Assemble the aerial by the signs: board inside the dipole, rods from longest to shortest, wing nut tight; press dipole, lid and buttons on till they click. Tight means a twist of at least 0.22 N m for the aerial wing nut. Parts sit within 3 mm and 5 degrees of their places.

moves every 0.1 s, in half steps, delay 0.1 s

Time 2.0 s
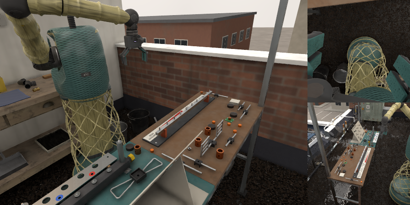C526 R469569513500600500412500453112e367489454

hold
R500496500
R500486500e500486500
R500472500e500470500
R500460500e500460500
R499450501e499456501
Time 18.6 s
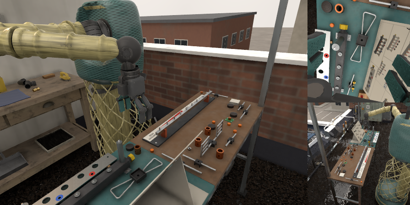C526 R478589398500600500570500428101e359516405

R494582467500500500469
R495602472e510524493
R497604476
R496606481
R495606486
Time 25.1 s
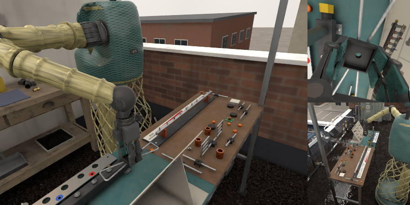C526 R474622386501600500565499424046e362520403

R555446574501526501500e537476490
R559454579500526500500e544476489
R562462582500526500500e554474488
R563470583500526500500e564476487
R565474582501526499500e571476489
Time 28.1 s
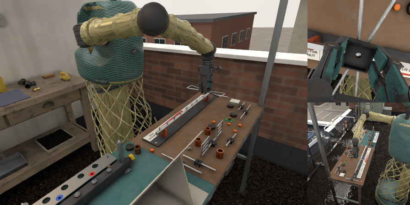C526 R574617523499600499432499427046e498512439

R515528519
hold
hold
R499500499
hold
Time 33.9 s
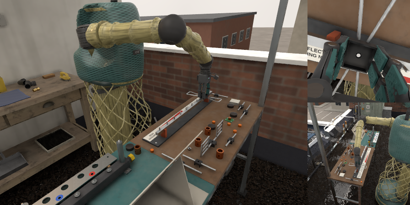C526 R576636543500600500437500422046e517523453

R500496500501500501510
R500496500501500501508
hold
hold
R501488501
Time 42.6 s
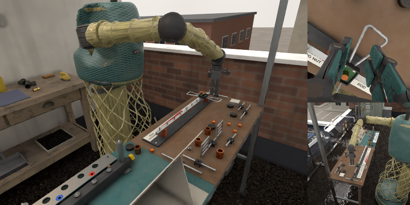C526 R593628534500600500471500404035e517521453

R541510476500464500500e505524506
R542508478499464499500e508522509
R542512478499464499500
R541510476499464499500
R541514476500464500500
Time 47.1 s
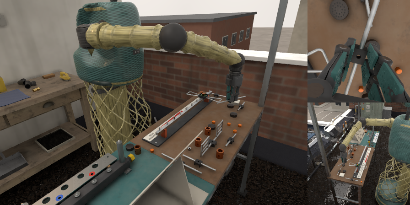C526 R612631515501600500532500405023e517530453

R447492511500536503500e481478477
R449492509501536501500e481476477
R446498512501538501500e481482477
R449490509500538500500e484480480
R447496511499538501500e484480482
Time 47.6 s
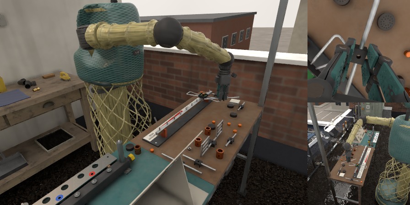C526 R597629518501600500497500400023e512524446

R447496511501538501500e484482482
R449494512501536501500e484484482
R447494511501536501500e484484482
R447498511501536501500e485486484
R446498512500538500500e486482488
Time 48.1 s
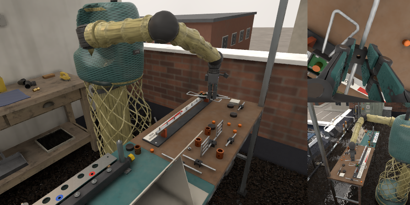C526 R583628520501600500462501408023e508519441

R444500513499536501500e486484488
R446502512500526503500e488488490
R450502511501516501500e486494485
R469504507500508500500
R489502502
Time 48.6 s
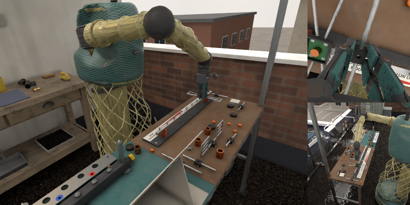C526 R568628523500600500438500421023e504515437

hold
hold
R484504506501500501500
R470510512
R478512509
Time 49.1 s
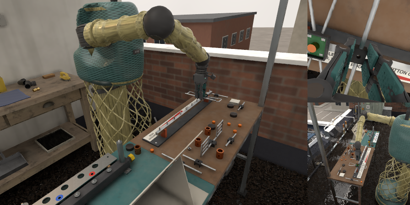C526 R565629524500600500437500422023e504515437

R494510505
R500510503
R500512500
R500514500e500518497
R500518500e500520497
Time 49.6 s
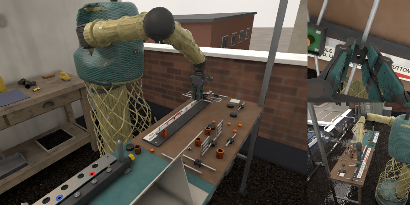C526 R562632525500600501437500422023e504516437

R500520500
R500520500
R500512500
hold
hold
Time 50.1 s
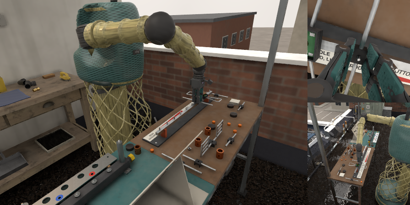C526 R562637525500600500437500422023e505520437

R500502500500500500510
R500502500500500500508
hold
hold
R500484500
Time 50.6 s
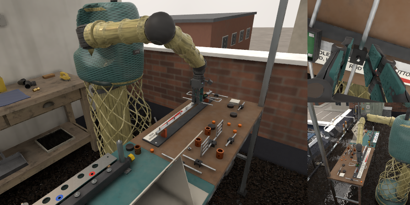C526 R562637525500600500437500422031e505520437

R499458496
R490450471500500500504e469470472
R476462433e443478447
R464482405e426482435
R463494395e422482439
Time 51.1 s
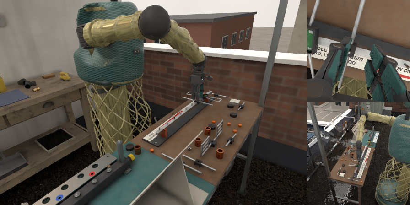C526 R560628518500600500437500422035e498514431

R463500395e420492440
R464502397e417496443
R463506395e421498450
R461512397499498501500e422500455
R464508397e420496457
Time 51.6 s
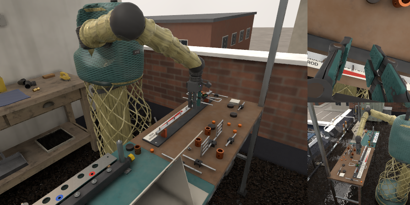C526 R550629489500600501437501422035e475512414

R464512397e421502462
R466510398e421504464
R464514397e421502467
R463516398e426504473
R464514400e425510475
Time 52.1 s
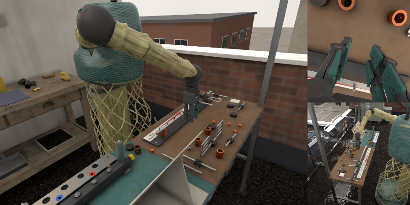C526 R541632460500600501438501422035e453513404

R464514400e429508479
R464516400e431508482
R463516398e434508485
R463518398e435512486
R464518400e444514489
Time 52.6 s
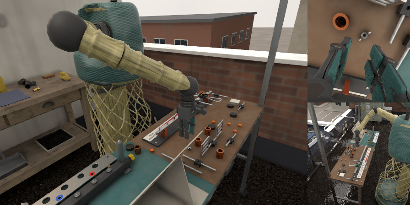C526 R531636431500600501438500422035e434515398

R465518401e452514493
R469518411e459512494
R476516433e472512496
R486512458
R496506484
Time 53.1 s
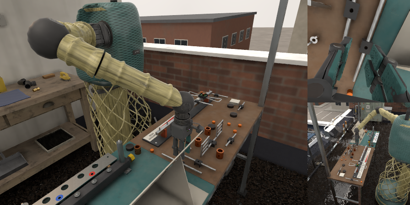C526 R522641406500600501438500422035e421519395

hold
hold
hold
R499498501
hold
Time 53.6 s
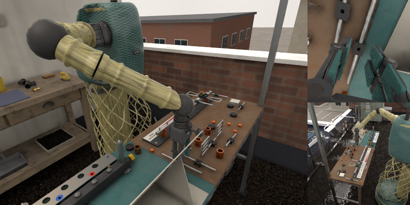C526 R522642404500600500438500422035e420520395

R500498503
hold
hold
hold
R499522501
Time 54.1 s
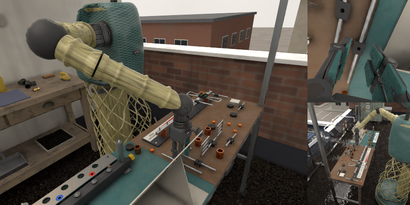C526 R521642404500600500438500422035e420520395

R499544501
R499546501500498500500
R500532500e504520499
R500514500
R499504501
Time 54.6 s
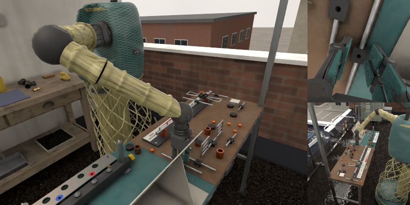C526 R521651404500600500438500421035e423524395

hold
R501498501499500499478
hold
hold
hold
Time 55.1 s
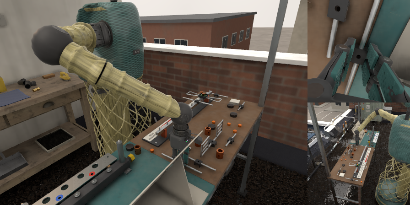C526 R521651404500600500438500421023e423524395

R501496501
R501474501
R501448504
R505428520e486464502
R513422540e489466502
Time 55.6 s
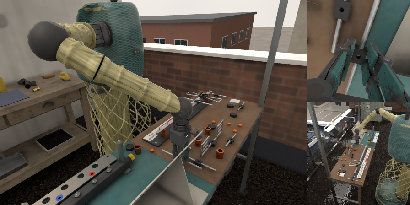C526 R521644405501600500438500421023e421521395

R522434564e510470505
R531452583501502501500e534470507
R533470592e545480507
R535476596e552484509
R533482597e556486511
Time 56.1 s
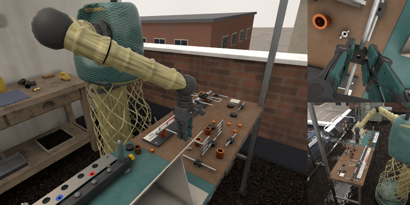C526 R528630425500600500438500422023e426513397

R533484597e560490512
R535490599e566492515
R535492599e567492517
R535494599e570492520
R533494597e574496524
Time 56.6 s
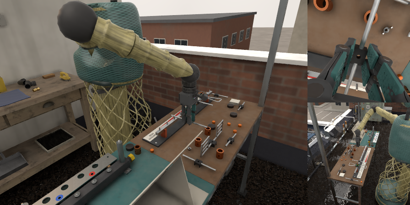C526 R537626452500600500438500422023e443509401

R535498599e575500525
R535498596e577500530
R535500599e581504534
R533502597e578502537
R533502597e579504541
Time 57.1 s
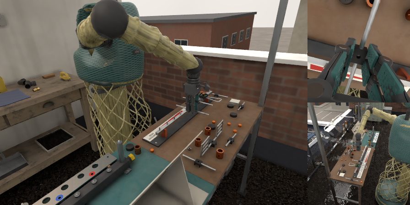C526 R546626480500600500438500422023e465509409

R535502599e579508544
R533504597500502500500e579512547
R531508592e573514547
R526508575e558508542
R518508554e541512530
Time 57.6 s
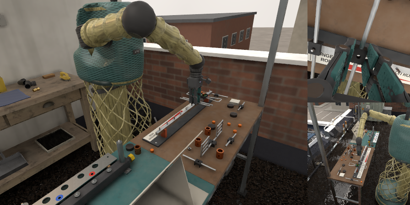C526 R554627506500600499437499422023e487511422

R510504529e521506516
Re506502503
hold
hold
R499502501
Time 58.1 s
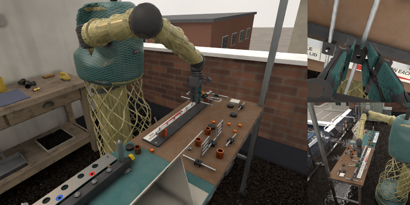C526 R556628511500600500437500422023e492512427

hold
R491502505
R474508510
R473512512500498500500
R486512505
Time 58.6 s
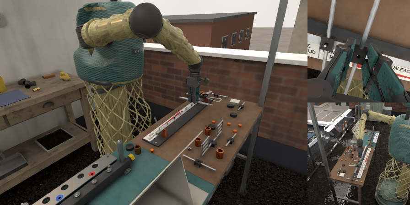C526 R553630512500600500437500422023e492512427

R497512500501500501500
R500512500
R500512500
R500516500
R501518501e503516500
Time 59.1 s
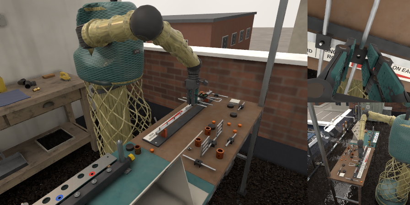C526 R552633512499600500437500422023e493514427

R501520501e503518500
R500516500e503512500
Re501506501
R499502501
hold
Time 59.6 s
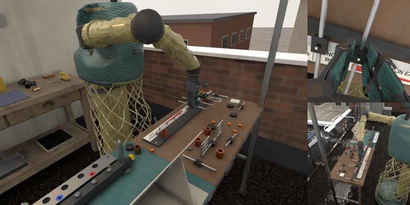C526 R552637512500600500437500422023e494517427

hold
R500502500500500500510
R500502500500500500508
hold
hold
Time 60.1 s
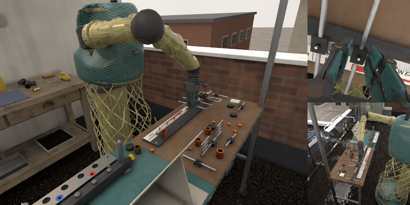C526 R552637513500600500437500422031e494517427

R500486500
R500464500
R491456478500504500482e472472482
R477468443500512500500e443476460
R464486417500518500500e427486448
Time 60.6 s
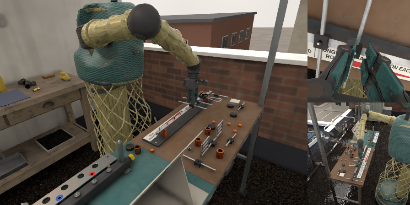C526 R551630509500600500436500424013e491513425

R461496408500524500500e421492448
R464500408500528500500e420494452
R462504409500528500500e418498456
R464506411500526500500e418498459
R464508408499528501500e422500463
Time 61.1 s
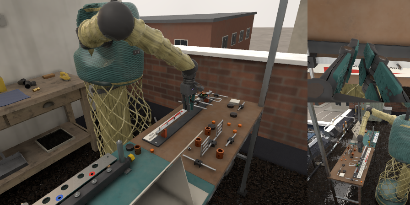C526 R541630484501600501419501441013e469511411

R461510408499528501500e423502467
R464508408499528501500e418504467
R462510409500528500500e420506473
R462512409500526500500e424506477
R468514418499522501500e437508482
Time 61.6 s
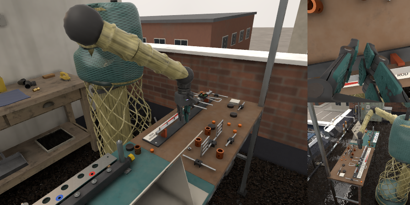C526 R531632458500600501407501464013e447512402

R473516432499514501500e450508487
R483512456500508500500e469506493
R494504481e486502497
R499500499497500500500e500500500
hold
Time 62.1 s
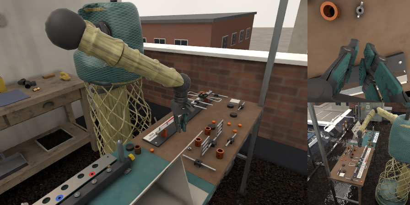C526 R526635445500600501404501474013e435514398

hold
B500500496
B500500485
B500500470
R496498498 B500500455
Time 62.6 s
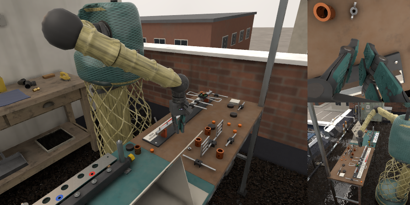C526 R522636442500600500403500476013e432513398

B500500444
R497500500 B500500435
R499500501 B500500431
B500500432
B500500435
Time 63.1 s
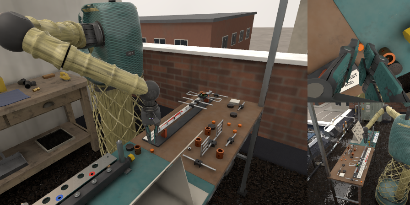C526 R487636424500600500400500499013e392513402

B500500443
B500500455
B500500470
R506500500 B500500486
R507500502
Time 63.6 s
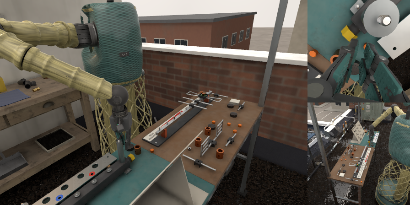C526 R460635417501600500401501516013e359513412

hold
hold
hold
hold
hold
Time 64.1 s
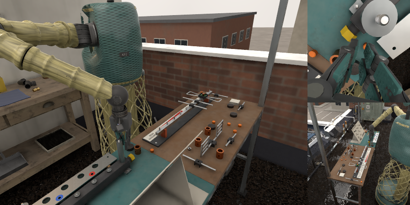C526 R460635417500600500401500516013e358513413

R500472500
R494444497500502500500
R482420489500508500500e460464518
R470412479500512500500e441466525
R458422460500514500500e435470527
